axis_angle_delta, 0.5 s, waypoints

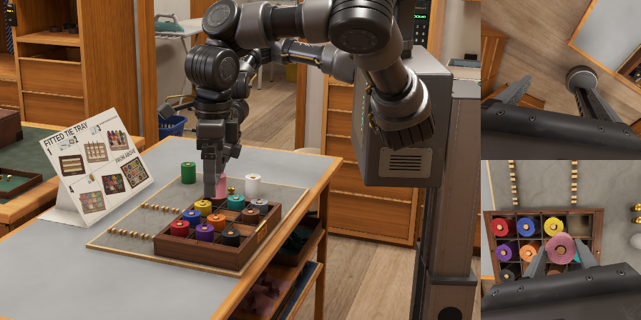R 511 -238 174, 25 -3 -97, -10 -99 0, 53. L 449 473 444, 0 0 -100, 0 -100 0, 110. Base. Camera 328 1629 894, 6 -94 -34, -100 -6 0

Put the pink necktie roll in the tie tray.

right position: -2.7 3.6 -2.8; rotation: -0.01 1.00 -0.03 0.3; gripper: 4.4
left position: 0.0 0.0 0.0
base: 0.0 0.0 0.0
